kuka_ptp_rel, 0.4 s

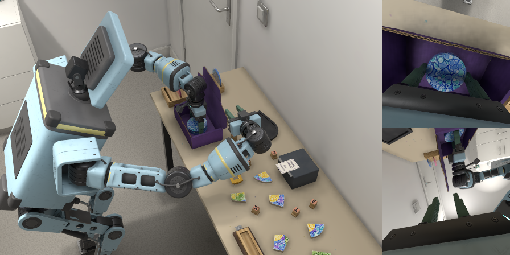R joints 110 29 -34 47 -56 94 112, 664 -204 257, -2 98 -19, -100 -3 -3, 35. L joints 128 6 -96 68 -83 86 -117, 584 -2 28, -1 -1 -100, -2 100 -1, 89. Torso joints 303. Base. Camera 138 -1341 1455, 21 67 -72, 94 -34 -4

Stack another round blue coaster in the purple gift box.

R: PTP_REL {A1 -0.03, A2 0.03, A3 0.01, A4 0.10, A5 0.01, A6 -0.03, A7 0.05}
L: PTP_REL {A1 -0.01, A2 -0.07, A3 0.05, A4 -0.28, A5 0.14, A6 0.17, A7 -0.25}
L: GRIP(99.9)
